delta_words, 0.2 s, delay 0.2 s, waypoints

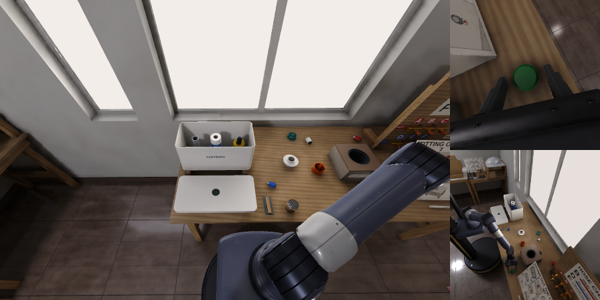R 752 780 309, 56 82 -11, -17 -1 -98, 61. Base. Camera 802, 0 77 63, 100 0 0

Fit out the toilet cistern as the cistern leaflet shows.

R right 1 down 5 ccw 1 close 33 B500500500
